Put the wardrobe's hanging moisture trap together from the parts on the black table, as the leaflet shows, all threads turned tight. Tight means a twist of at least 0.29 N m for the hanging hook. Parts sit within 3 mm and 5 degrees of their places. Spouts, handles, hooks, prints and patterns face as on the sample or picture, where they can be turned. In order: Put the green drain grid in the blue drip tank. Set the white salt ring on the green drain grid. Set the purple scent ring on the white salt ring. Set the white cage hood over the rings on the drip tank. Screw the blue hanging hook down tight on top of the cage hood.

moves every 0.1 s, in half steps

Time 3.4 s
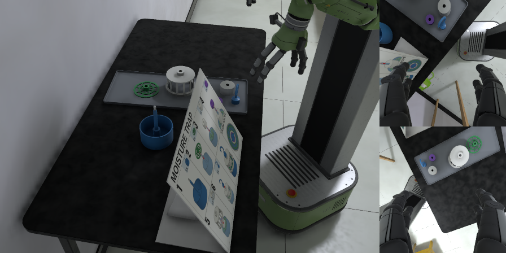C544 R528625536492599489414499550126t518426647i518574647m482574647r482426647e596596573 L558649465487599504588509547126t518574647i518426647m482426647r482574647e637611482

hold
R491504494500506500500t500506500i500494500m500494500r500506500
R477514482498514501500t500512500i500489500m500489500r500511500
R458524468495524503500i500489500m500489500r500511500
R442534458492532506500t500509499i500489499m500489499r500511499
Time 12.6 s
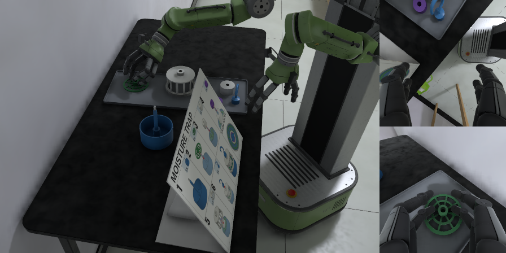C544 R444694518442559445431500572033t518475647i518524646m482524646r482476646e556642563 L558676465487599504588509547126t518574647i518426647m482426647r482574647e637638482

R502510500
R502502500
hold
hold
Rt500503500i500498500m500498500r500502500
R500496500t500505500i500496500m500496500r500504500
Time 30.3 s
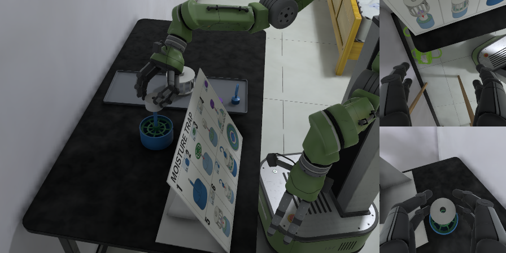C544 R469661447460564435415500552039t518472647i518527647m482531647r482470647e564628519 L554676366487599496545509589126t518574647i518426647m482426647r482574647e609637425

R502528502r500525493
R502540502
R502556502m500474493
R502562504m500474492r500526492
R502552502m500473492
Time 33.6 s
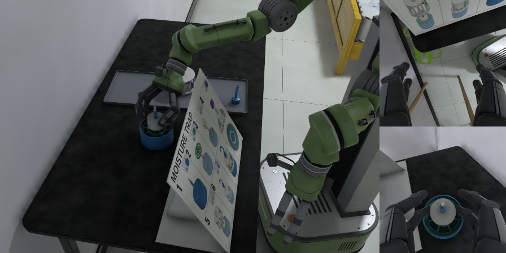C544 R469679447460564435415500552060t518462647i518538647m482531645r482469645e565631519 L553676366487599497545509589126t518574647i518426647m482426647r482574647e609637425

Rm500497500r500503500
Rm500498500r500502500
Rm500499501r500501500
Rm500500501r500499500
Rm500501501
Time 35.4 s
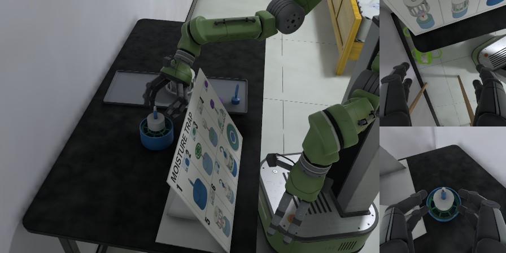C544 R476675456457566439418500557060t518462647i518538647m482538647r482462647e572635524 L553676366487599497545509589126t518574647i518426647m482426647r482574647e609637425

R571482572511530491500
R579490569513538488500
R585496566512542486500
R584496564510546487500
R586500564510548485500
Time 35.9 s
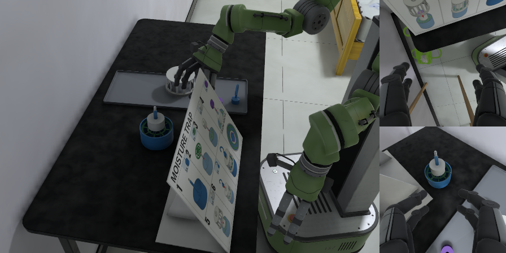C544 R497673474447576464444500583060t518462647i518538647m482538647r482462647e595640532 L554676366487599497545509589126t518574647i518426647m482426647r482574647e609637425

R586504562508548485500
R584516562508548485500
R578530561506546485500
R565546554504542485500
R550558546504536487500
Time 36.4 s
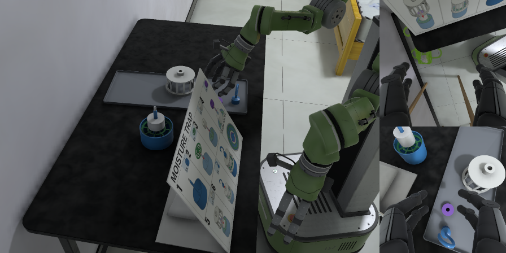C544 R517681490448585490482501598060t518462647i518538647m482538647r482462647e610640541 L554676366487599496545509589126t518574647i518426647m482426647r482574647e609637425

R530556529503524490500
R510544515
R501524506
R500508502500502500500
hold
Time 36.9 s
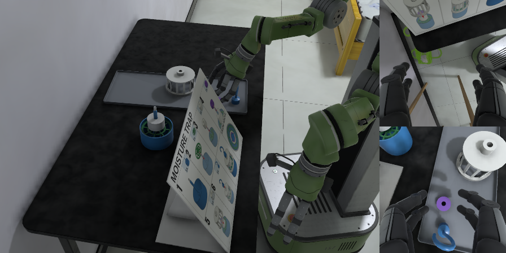C544 R519689493450587495490500599060t518462647i518538647m482538647r482462647e612640542 L553676366487599496545509589126t518574647i518426647m482426647r482574647e609637425

R502498502
R500500502t500503500i500497500m500497500r500503500
R494512503t500504499i500495499m500495499r500505499
R490524501t500516496i500477495m500478495r500523495
R490530501t500503500i500497500m500497500r500503500
R492528501t500512498i500484497m500484497r500516497
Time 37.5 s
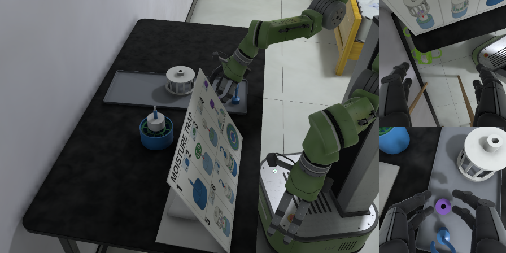C544 R517693493450587495490500599036t518473645i518525644m482525644r482476644e611641541 L553676366487599496545509589126t518574647i518426647m482426647r482574647e609637425

R496524502t500494502i500509502m500508502r500491502
R500518502
R502510502i500510502m500511502
hold
hold
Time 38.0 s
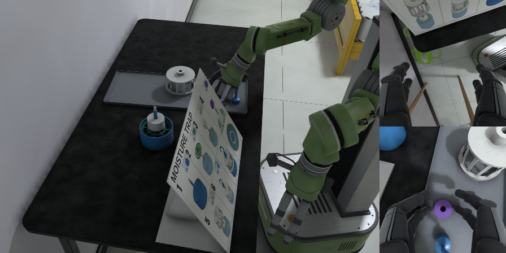C544 R516697493450586495490500599050t518467647i518533647m482533646r482467646e611642541 L554676366487599496545509589126t518574647i518426647m482426647r482574647e609637425

R502500502
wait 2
R502498502t500505500i500495500m500495500r500505500
Rm500490500r500510500
Rt500505500i500495500m500494500r500505500
Rt500505500i500495500m500495500r500505500
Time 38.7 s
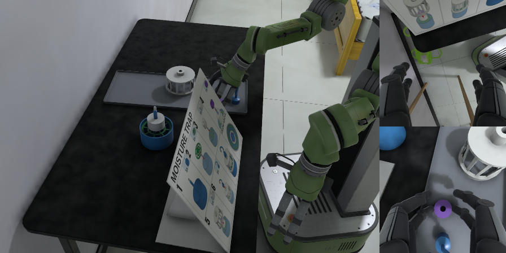C544 R516697493450587495490500599040t518472647i518528647m482526646r482473646e611642541 L553676366487599496545509589126t518574647i518426647m482426647r482574647e609637425

Rt500505500i500495500m500497500r500503500
Rt500504499i500494499m500494499r500506499
Rt500512496i500482494m500480494r500520494
R500498500t500520491i500471487m500468486r500532486
Rt500516493i500476489m500471487r500530487
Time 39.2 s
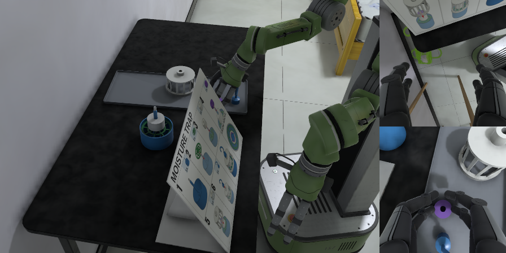C544 R516697493450587495490500599000t518490641i518506639m482524646r482476646e611642541 L554676366487599496545509589126t518574647i518426647m482426647r482574647e609637425

Rt500491504i500512505m500499501r500501501
Rm500499501r500501501
hold
R502498502
R500494502t500499500m500496499r500504499
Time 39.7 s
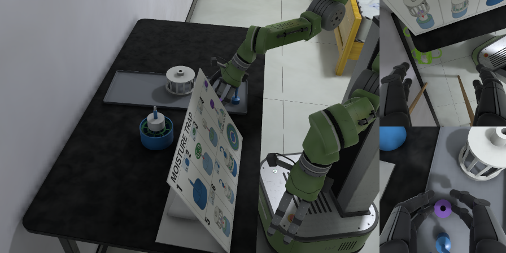C544 R516697493450587495490500599029t518477647i518522647m482526647r482474647e611642541 L554676366487599496545509589126t518574647i518426647m482426647r482574647e609637425

R498476500500496500500
R496456497500492500500r500505499
R483436490500480500500m500495499
R470424482500468500500r500505499
R456424473500456500500m500494499r500506499e457494475
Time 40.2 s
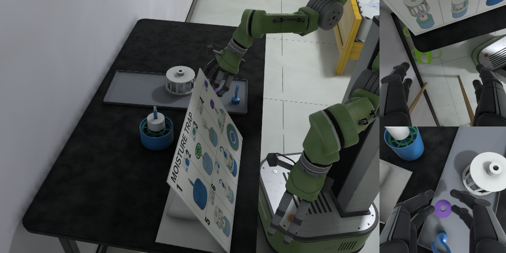C544 R511682490452587486471500596030t518477647i518523647m482525647r482475647e608640539 L554676366487599496545509589126t518574647i518426647m482426647r482574647e609637425

R452432470500450500500e444494471
R450438468500448500500r500506498e436490472
R450444468500448500500m500493498r500507498e430482470
R447448464500446500500e420476470
R443450459500448500500e411470469
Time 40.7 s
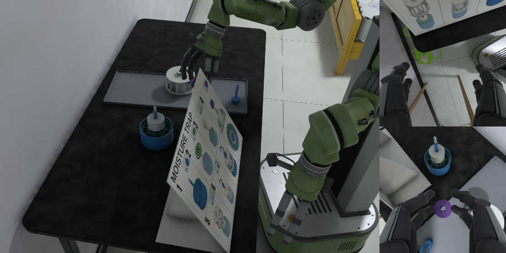C544 R497667479465587465429500571030t518477647i518523647m482525647r482475647e590636531 L553676366487599496545509589126t518574647i518426647m482426647r482574647e609637425

R442454451500454500500m500492498r500507498e409466467
R443464449498464500500e415464466
R456476457498476500500r500508498e438472473
R472488469m500491498e461482481
R488494485500498502500m500491497e484492488
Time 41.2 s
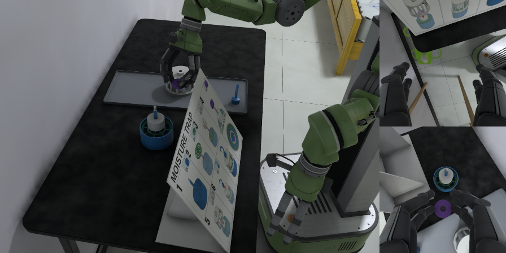C544 R485661468474587457415500552030t518477647i518523647m482525647r482475647e571628524 L553676366487599496545509589126t518574647i518426647m482426647r482574647e609637425

Re496498497
Rm500490497r500509497
R502500502
hold
Rm500490497r500510497
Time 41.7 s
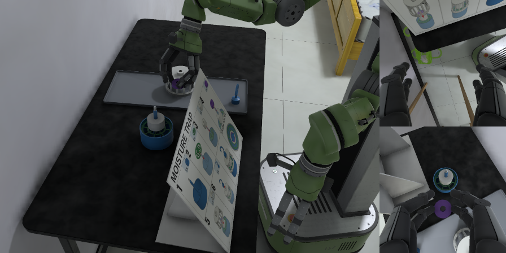C544 R485661468473587457415500552030t518477647i518523647m482525647r482475647e570628523 L553676366487599496545509589126t518574647i518426647m482426647r482574647e609637425

hold
Rm500489497
R491498489r500511497
R476498469
R462496450
R452496439m500488497
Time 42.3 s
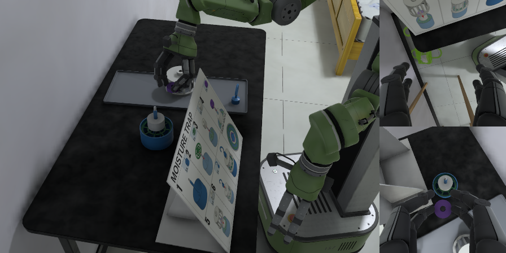C544 R480661461474587458415500552030t518477647i518523647m482525647r482475646e565625519 L554676366487599496545509589126t518574647i518426647m482426647r482574647e609637425

R450496436r500512497
R452496437
R466504454
R481512474r500513497
R493520491m500487497
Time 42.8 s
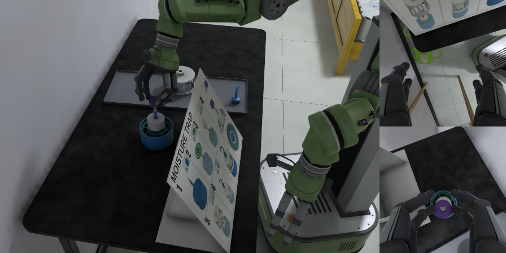C544 R469662447474587458415500552030t518477647i518523647m482525647r482475647e554616510 L553676366487599497545509589126t518574647i518426647m482426647r482574647e609637425

R498522498
R502526502r500513497
R502532502
R502538502m500486496r500514497
R502538504
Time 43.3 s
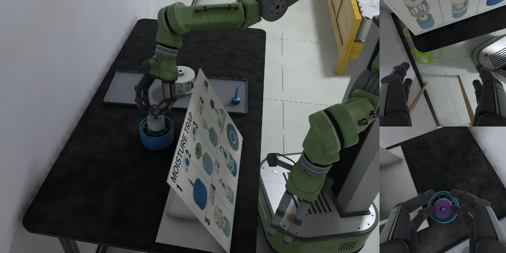C544 R469670447474587458415500552030t518477647i518523647m482525647r482476647e554617510 L554676366487599497545509589126t518574647i518426647m482426647r482574647e609637425

R502532504r500514496
R502522502
R502510502m500485496
hold
Rm500485495r500515495
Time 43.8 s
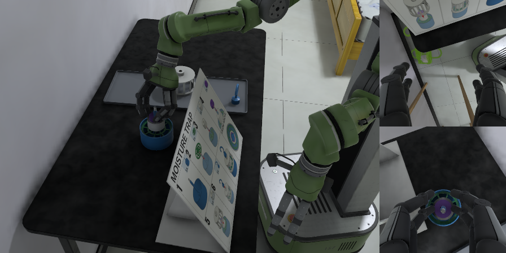C544 R469676447473587457415500552030t518477647i518523647m482525647r482476647e554619510 L554676366487599497545509589126t518574647i518426647m482426647r482574647e609637425

hold
Rt500498500i500502500m500486495r500513495
Rt500493500i500508500m500492496r500507496
Rt500491500i500509500m500495497r500504497
Rm500497497r500503497
Rm500498498r500502498
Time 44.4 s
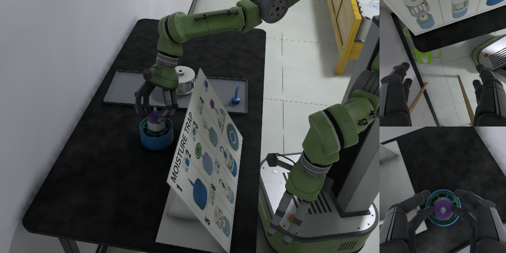C544 R469676447473587457415500552047t518468647i518531647m482525645r482475645e554619510 L553676366487599497545509589126t518574647i518426647m482426647r482574647e609637425

Rm500499499r500500499
Rm500500499r500499500
Rm500501500r500498500
Rm500502501r500497501
Rm500503501r500496501
Rm500504502r500496502
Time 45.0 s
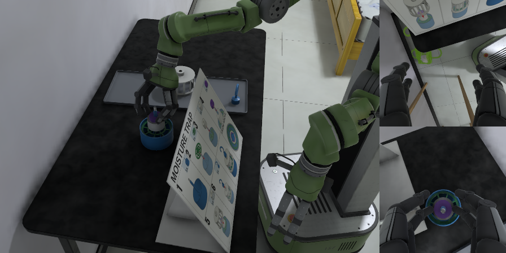C544 R469676447473587457415500552048t518468647i518532647m482528645r482472645e554619510 L553676366487599497545509589126t518574647i518426647m482426647r482574647e609637425

Rm500504501r500496501
R508490517
R521480536498502500500
R532470561496508502500
R538464580493514505500
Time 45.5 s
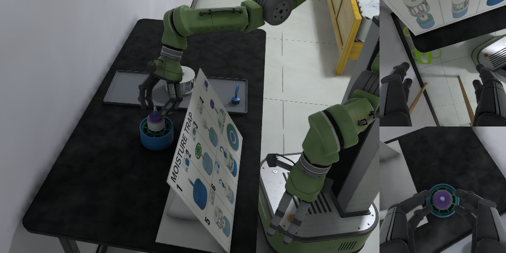C544 R472672453471586457416499555048t518468647i518532647m482531646r482468646e560623515 L553676366487599497545509589126t518574647i518426647m482426647r482574647e609637425

R538466596489524507500
R535472603487532510500e580554557 Le498498498
R533478603487536510500
R533480603487538512500
R533478603490538513500
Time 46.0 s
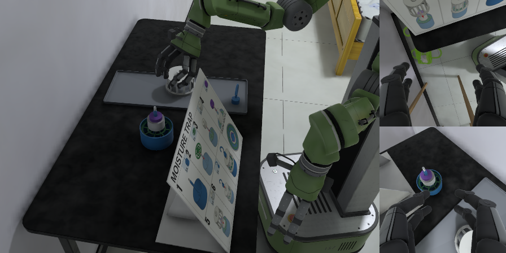C544 R481665480452577459435500576048t518468647i518532647m482531646r482468646e582636530 L554676366487599497545509589126t518574647i518426647m482426647r482574647e609637425

R533480605490540513500
R531488605492540515500
R527502603494540515500
R520522596494538513500
R513542585496534513500
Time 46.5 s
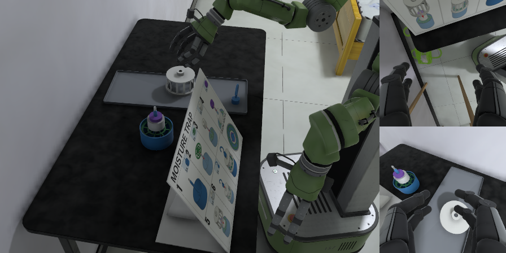C544 R488664507431567474465501594048t518468647i518532647m482532646r482468646e604641538 L554676366487599497545509589126t518574647i518426647m482426647r482574647e609637425

R505548558499524508500
R497542529500514504500
R495526511
R499510504500502502500
hold
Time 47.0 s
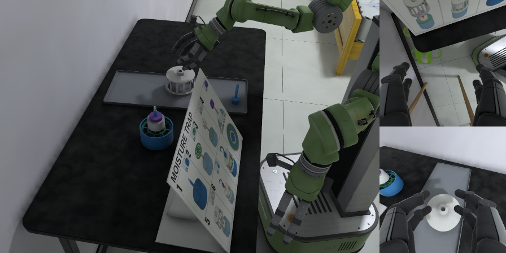C544 R487672515426564482477500597048t518468647i518532647m482532646r482468646e609643539 L553676366487599496545509589126t518574647i518426647m482426647r482574647e609637425

hold
R498512500t500502500i500498500m500499500r500501500
R492526499t500505500i500495500m500496500r500505500
R492532497
R494530499t500504499i500494499m500495499r500506499
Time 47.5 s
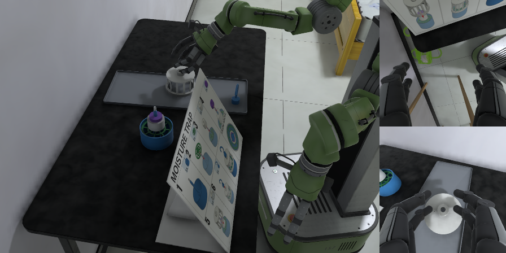C544 R486677515425564482477500597041t518471647i518529647m482529646r482471646e608643539 L553676366487599496545509589126t518574647i518426647m482426647r482574647e609637425

R498524500t500513496i500481494m500482495r500518495
R500516502t500501500i500501500m500499500r500501500
R502510502t500498501i500504501r500497501
Rm500508503r500492503
Rt500497501
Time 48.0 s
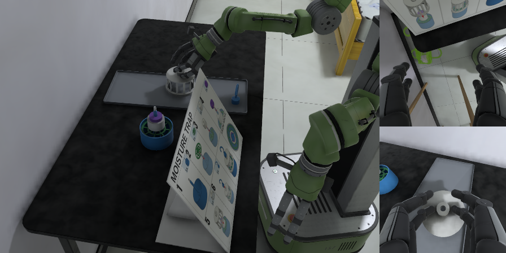C544 R485681515425564482477500597036t518474646i518526646m482526646r482474646e608644539 L554676366487599496545509589126t518574647i518426647m482426647r482574647e609637425

hold
Rt500503500i500498500m500497500r500503500
R502498500t500505500i500495500m500494500r500506500
R500498500t500505500
Rt500505500i500495500m500494500r500506500
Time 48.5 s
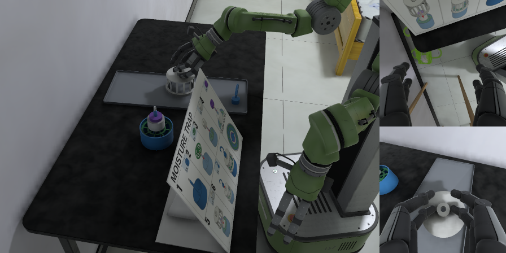C544 R485681514425564482477500597029t518478647i518523646m482523647r482477647e608644539 L554676366487599496545509589126t518574647i518426647m482426647r482574647e609637425

Rt500505500i500495500m500495500r500505500
Rt500503499i500496499m500495498r500505498
Rt500511496i500484494m500483493r500517493
Rt500517492i500475488m500472487r500528487
Ri500478490m500474488r500526488
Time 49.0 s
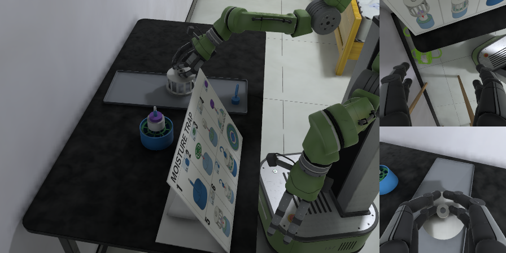C544 R485681514425564482477500597000t518492642i518504640m482518646r482481646e608644539 L553676366487599496545509589126t518574647i518426647m482426647r482574647e609637425

Rt500492504i500510505m500499501r500501501
hold
hold
Rt500496501m500498500
Rm500497500
R502500502r500504500
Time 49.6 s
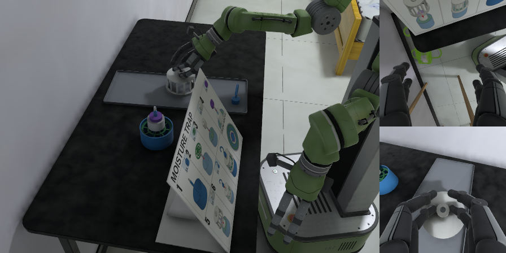C544 R485681514425564482477500597020t518482646i518518646m482520648r482480648e608644539 L554676366487599496545509589126t518574647i518426647m482426647r482574647e609637425

Rm500496499r500504499
hold
Rm500496499r500505499
Rr500505498
Rm500495498
R502496502r500506498
R502476500500498500500
R499452494500492500500m500494498
R496426482500478500500r500506498
R492412469500466500500
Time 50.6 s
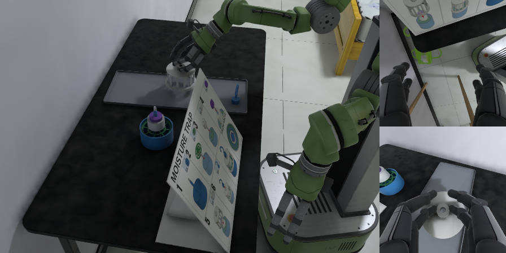C544 R485672512427564477469500595020t518482646i518518647m482520647r482480647e606643539 L553676366487599496545509589126t518574647i518426647m482426647r482574647e609637425

R487412461500454500500m500493498r500507498
R484420456500446500500
R484428452498442500500r500507498
R485434447498444500500
R484440439500446500500m500492498r500508498
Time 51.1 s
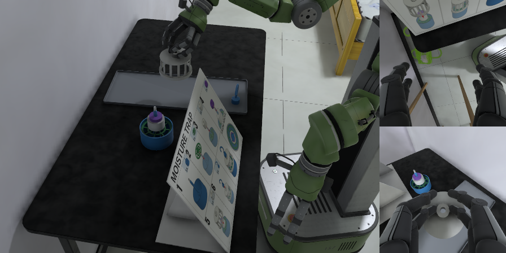C544 R482652499445564446430500571020t518482646i518518647m482520647r482480647e589637538 L553676366487599496545509589126t518574647i518426647m482426647r482574647e609637425

R484450433500454500500
R484466439500470500500r500508497
R490482455500484500500m500492498
R497492476r500509497
Rm500491497
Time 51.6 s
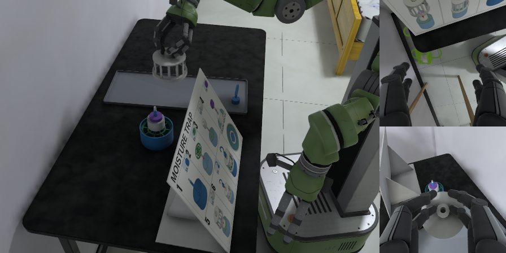C544 R478645485460565435414500552020t518482646i518518647m482520647r482481647e575631535 L553676366487599496545509589126t518574647i518426647m482426647r482574647e609637425

hold
hold
Rm500490497r500509497
hold
R500500502
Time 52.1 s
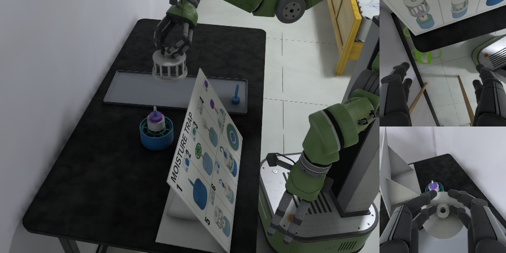C544 R478645485460564435415500552020t518482646i518518647m482519647r482481647e575632535 L553676366487599496545509589126t518574647i518426647m482426647r482574647e609637425

Rr500510497
hold
Rm500489497
hold
hold
